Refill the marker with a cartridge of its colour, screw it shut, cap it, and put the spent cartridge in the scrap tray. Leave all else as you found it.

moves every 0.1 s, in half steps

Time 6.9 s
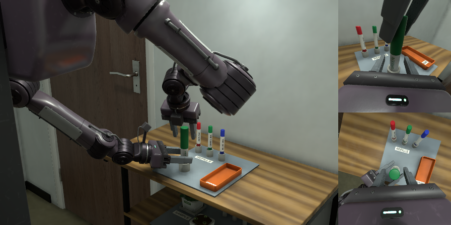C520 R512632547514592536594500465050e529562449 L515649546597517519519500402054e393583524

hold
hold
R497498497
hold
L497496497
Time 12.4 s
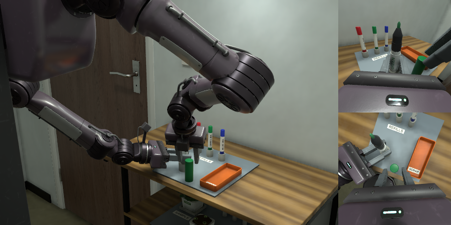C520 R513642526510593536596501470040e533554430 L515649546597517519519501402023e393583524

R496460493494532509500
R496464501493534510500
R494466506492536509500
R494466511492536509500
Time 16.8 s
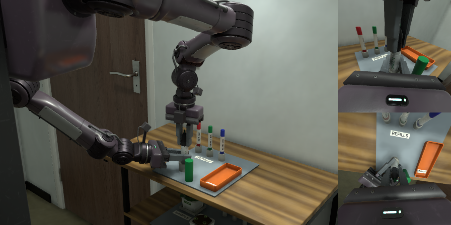C520 R511638545500600500593500463020e535535483 L515649546597517519519500402023e393583524

R497496500500396500500
R497498500500396500500
R497498500500398500500
R496498499500398500500
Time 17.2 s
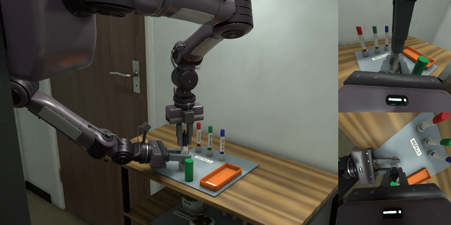C520 R511638545500600500591500541020e535529487 L515649546597518519520500402023e393583524

R496498499500398500500
R497498497500396500500
R497498497500398500500e490466524
R496498499500422500500
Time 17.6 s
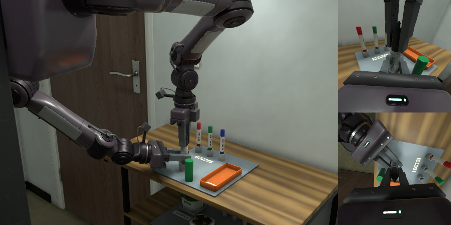C520 R511638545500600501535499594020e534523490 L515649546597517519520500402023e393583524

R496498499500462500500
hold
hold
R497498497500502500511
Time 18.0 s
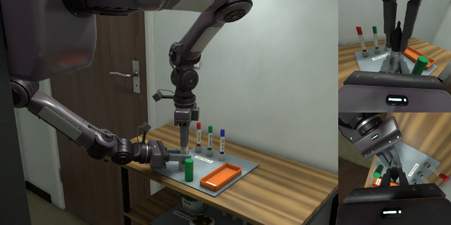C520 R511638545500600501519499598020e534521491 L515649546597517519520500402023e392583524

hold
hold
hold
hold
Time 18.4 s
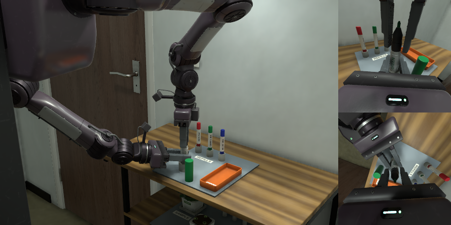C520 R511638545500600501520499598031e534521491 L515649546597517519519501402023e392583524

hold
R499498499500502500500
R497498500500516500500
R497498500500536500500
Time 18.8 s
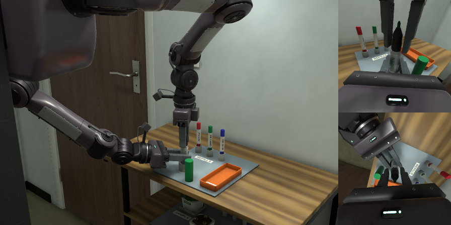C520 R511638545500600501529499596031e534522491 L515649546597518519519501402023e392583524

R499498499500566500500
R497498497500594500500
R500498497500606500500
R499500499500608500500
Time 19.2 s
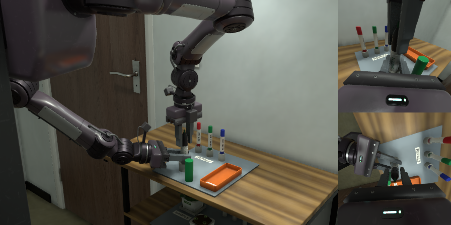C520 R511638545500600501584500554031e535527488 L515649546597518519519501402023e392583524

R497500497500608500500
R497498497500608500500
R497498500500606500500
R497498500500606500500
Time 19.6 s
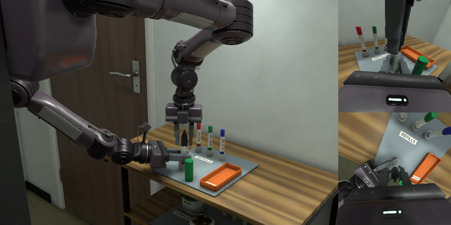C520 R511638545500600500597500474031e535533484 L515649546597518519519501402023e392583524

R499498499500608500500
R499498499500608500500
R496500499500608500500
R496500499500608500500
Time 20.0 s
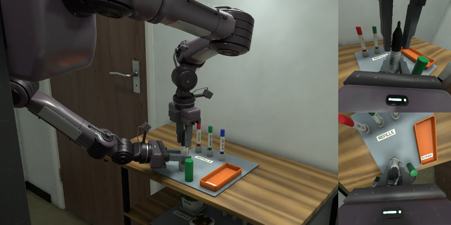C520 R511638545500600500546500411031e535539481 L515649546597518519519501402023e392583524

R497498500500606500500e493518496
R499498499500606500500
R497498497500608500500
R497498497500608500500
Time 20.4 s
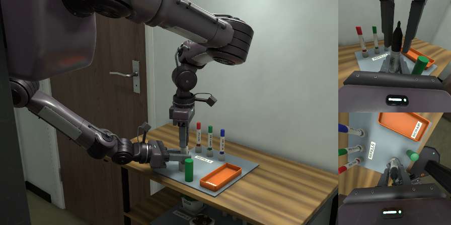C520 R511638545500600500465500406031e533544479 L515649546597517519519500402023e393583524

R497498500500608500500
R497498500500608500500
R496498499500608500500e490518499
R496500499500606500500e496504504
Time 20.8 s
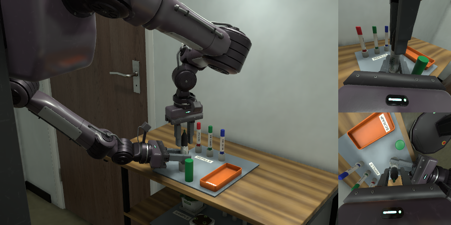C520 R511638545500600500407500463031e532549477 L515649546597518519519500402023e393583524

R499498499500606500500
R500496500500608500500e500496506
R497500497500608500500
R497498500500608500500e499498504
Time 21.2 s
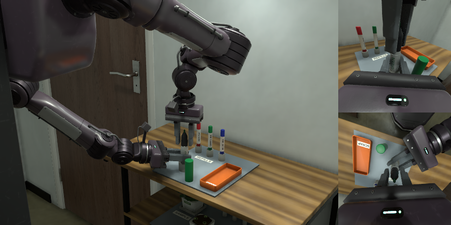C520 R511638545500600500410500543031e531549477 L515649546597518519519500402023e392583524

R496498499500608500500
R497496500500600500500e494508500
R497500497500560500500
R499498499500520500500
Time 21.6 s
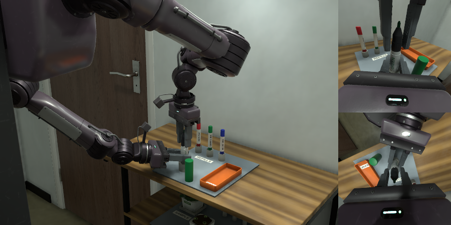C520 R511638545500600500449500586031e531550477 L515649546597517519519500402023e392583524

hold
hold
R499498499500500500469
hold
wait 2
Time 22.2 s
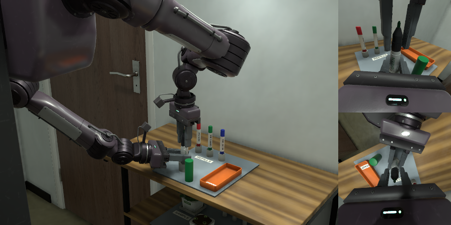C520 R511638545500600500449500586023e531550477 L515649546597517519519500402023e392583524

hold
hold
R496498499501496499500
R496498499501484499500
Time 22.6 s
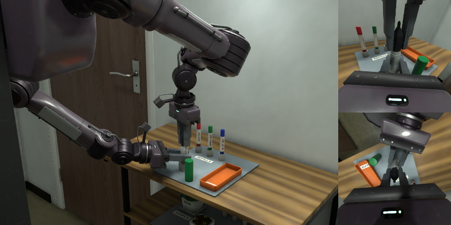C520 R511638545500600500447500585021e531550477 L515649546597517519519501402023e392583524

R497496497500464500500
R499496499500434500500
R497496500500408500500
R496496499500396500500
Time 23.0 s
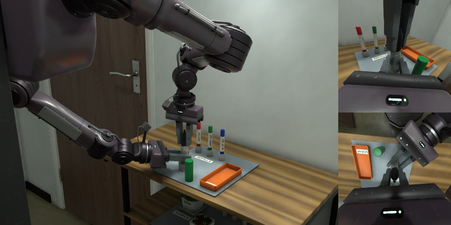C520 R511638545500600500410500543021e532548477 L515649546597518519520501402023e392583524

R496496499500394500500e506476514
R496498499500394500500
R496498499500394500500
R496496499500394500500
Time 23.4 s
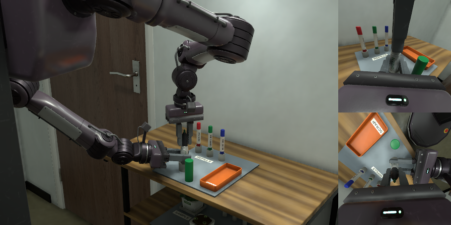C520 R511638545500600501407500463021e534543479 L515649546597517519520500402023e393583524

R496498499500394500500e504474516
R496498499499394499500
R496498499499394499500
R496498499500394500500
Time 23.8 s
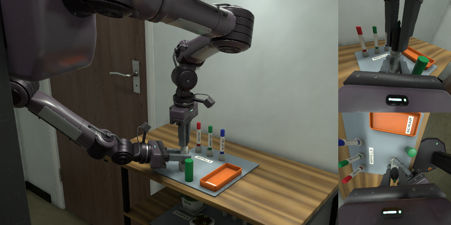C520 R511638545500600501463501407021e535538482 L515649546597517519520500402023e393583524

R497498497500394500500
R497498497499394499500
R497498497499394499500e496472524
R497498497499394499500
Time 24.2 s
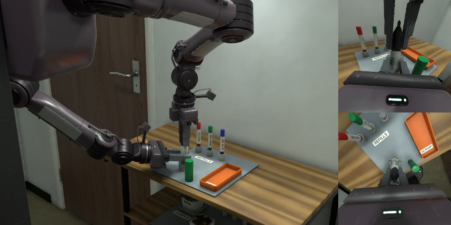C520 R511638545500600501543501410021e535532485 L515649546597517519520500402023e393583524

R497498497499394499500
R497498497499392499500
R497498497499394499500
R497498497500394500500
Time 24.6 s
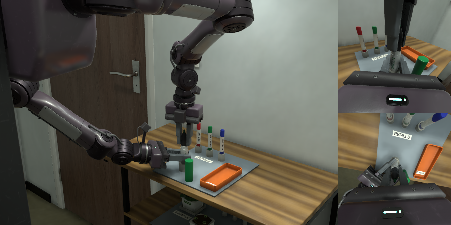C520 R511638545500600501595500470021e535527488 L515649546597517519519500402023e393583524

R497498497500394500500e490470524
R497498497499394499500 L499498499
R497498497499394499500
R497500497500394500500e490482516
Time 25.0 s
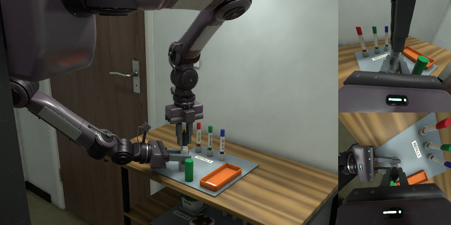C520 R511638545500600500587500549021e533520492 L515649546597517519519501402023e393583524

R497500497500394500500e493494510
R497500497500394500500e494502509
R497500497500402500500e499508501
R497500497500440500500
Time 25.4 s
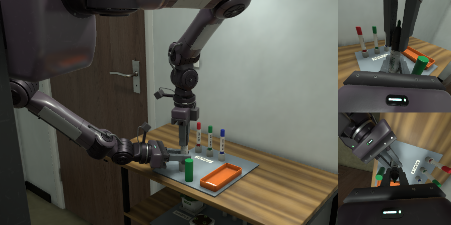C520 R511638545500600501531499595021e533519493 L515649546597517519520501402023e392583524

R497500497500480500500
hold
hold
R499500499500500500510
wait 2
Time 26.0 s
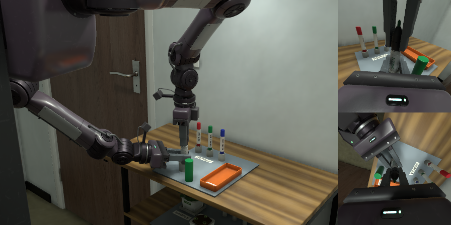C520 R511638545500600501526499596021e533519493 L515649546597517519519501402023e393583524

hold
R497498500
hold
R497498500500510500500
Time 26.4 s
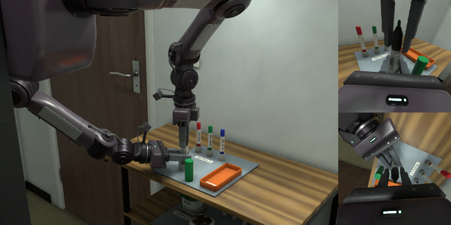C520 R511638545500600501528500596031e533519493 L515649546597518519519500402023e392583524

R499498499500526500500
R499498499500550500500
R499498499500582500500
R499498499500602500500
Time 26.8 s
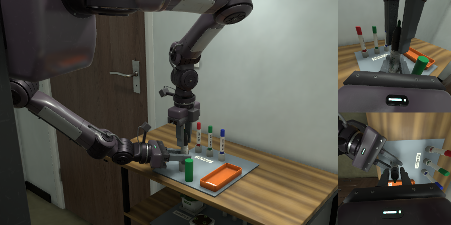C520 R511638545500600501570500572031e534522491 L515649546597518519519500402023e392583524

R499498499500606500500
R499498499500606500500
R496498499500608500500
R497498497500608500500
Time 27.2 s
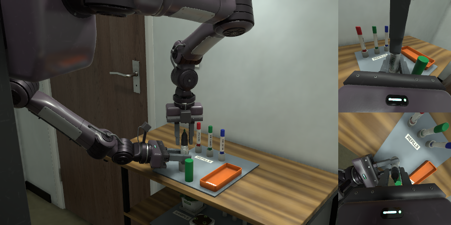C520 R511638545500600500600500497031e535529487 L515649546597518519519500402023e392583524

R499500499500608500500
R497500500500608500500
R497498500500608500500
R499498499500608500500
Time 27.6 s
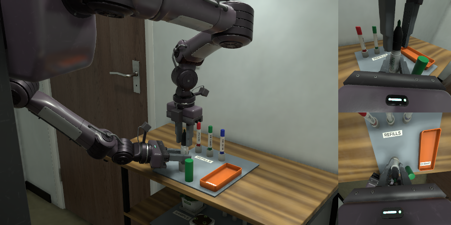C520 R511638545500600500565500424031e535535483 L515649546597518519519500402023e392583524

R497498497500606500500
R496498499500606500500
R497498500500608500500
R499500499500608500500e491520497
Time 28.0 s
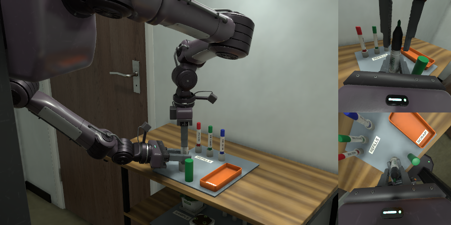C520 R511638545500600500488500401031e534541480 L515649546597518519519500402023e392583524

R499500499500608500500
R496498499500608500500
R496498499500608500500
R496498499500606500500
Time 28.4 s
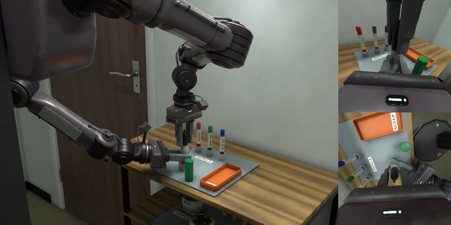C520 R511638545500600500418500442031e533546478 L515649546597518519519500402023e393583524

R497498500500606500500
R499498499500608500500e496506501
R499498499500608500500e499498504
R499498499500608500500e499500504
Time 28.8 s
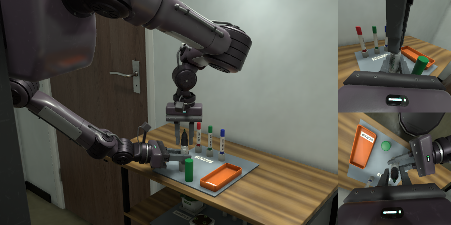C520 R511638545500600500402500521031e532548477 L515649546597518519519500402023e393583524

R496500499500608500500e499500504
R496498499500608500500
R497496500500608500500
R497498497500582500500
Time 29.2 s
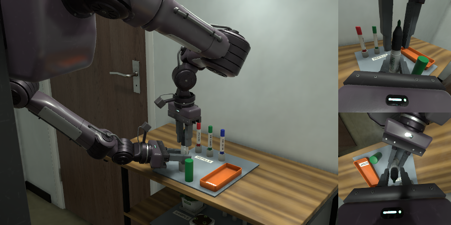C520 R511638545500600500448500585031e531550477 L515649546597517519519500402023e392583524

R499500499500538500500
R499498499
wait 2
R499498499500500500469
hold
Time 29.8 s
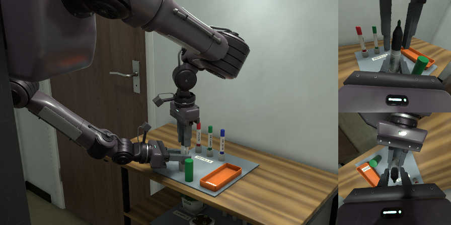C520 R511638545500600500456500590031e530551476 L515649546597517519519500402023e392583524

hold
hold
hold
hold
R496498499501492499500
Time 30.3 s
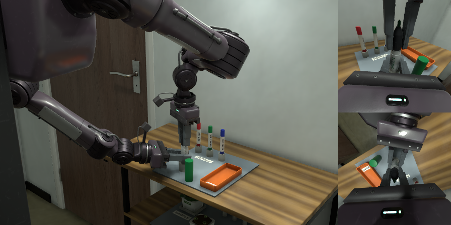C520 R511638545500600500456500590021e530551476 L515649546597518519519500402023e392583524

R496496499501476499500
R497496500500448500500
R497496500500418500500
R497496500500400500500e509474511
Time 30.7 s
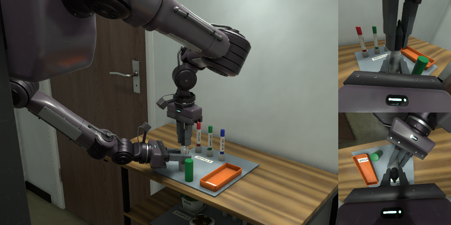C520 R511638545500600500425500566021e531549477 L515649546597517519520500402023e392583524

R496496499500394500500
R497496500500392500500
R496496499500392500500
R496496499500392500500
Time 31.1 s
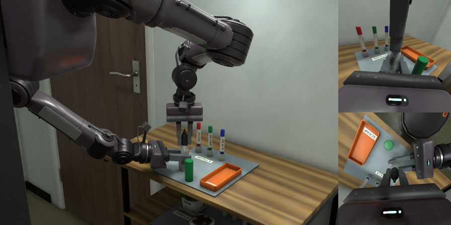C520 R511638545500600500401500489021e533544479 L515649546597517519520500402023e393583524

R496496499500394500500e504476516
R496496499500394500500
R496496499500392500500
R496496499499392501500
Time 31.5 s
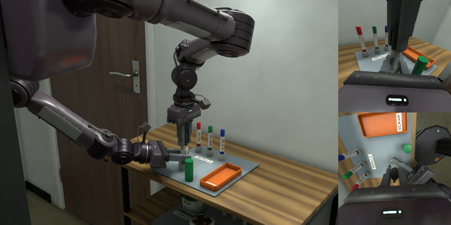C520 R511638545501600501441501420021e535539481 L515649546597517519520500402023e393583524

R496496499499392501500
R496498499500392500500e500472520
R496498499500392500500
R496496499500392500500
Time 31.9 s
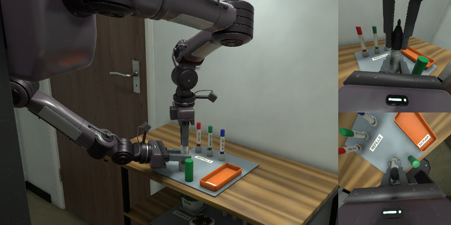C520 R511638545500600500520500402021e535534484 L515649546597517519520500402023e393583524

R496498499500394500500
R497498497500392500500
R497498497500392500500
R497498497499392499500e493472521
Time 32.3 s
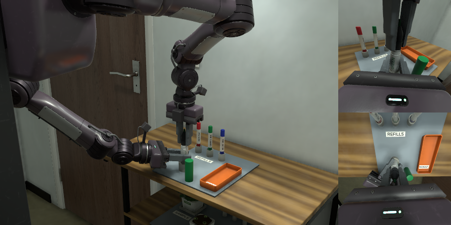C520 R511637545500600501586501448021e535528487 L515649546597517519520501402023e393583524

R497498497499394499500
R497498497500394500500
R497498497500392500500
R497498497499392499500e486470526
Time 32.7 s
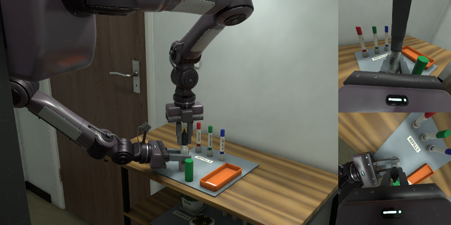C520 R511637545500600501596500528021e534522490 L515649546597517519519501402023e393583524

R497498497499392499500
R497498497500394500500e492488514
R497498497500394500500e499504501
R497498497500418500500
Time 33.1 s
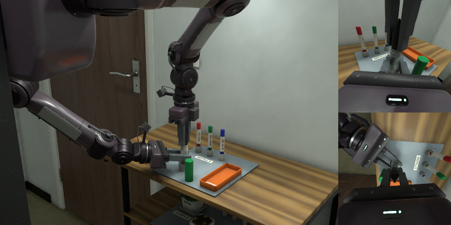C520 R511637545500600501544499590021e533518493 L515649546597517519519501402023e392583524

R499498499500460500500
hold
hold
R497498497500500500510
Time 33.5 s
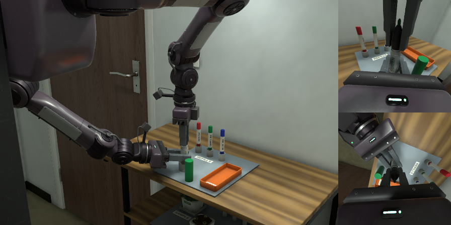C520 R511637545500600501528499596021e533518493 L515649546597517519519501402023e393583524

hold
hold
hold
hold
hold
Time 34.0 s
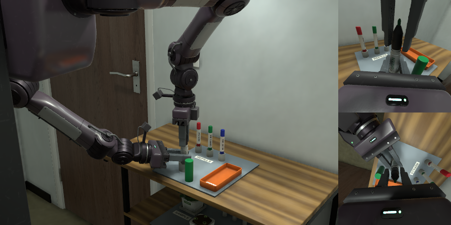C520 R511637545500600501528499596031e533518493 L515649546597518519519501402023e392583524

R500498500500504500500
R499498501500518500500
R497500500500536500500
R499500499500566500500
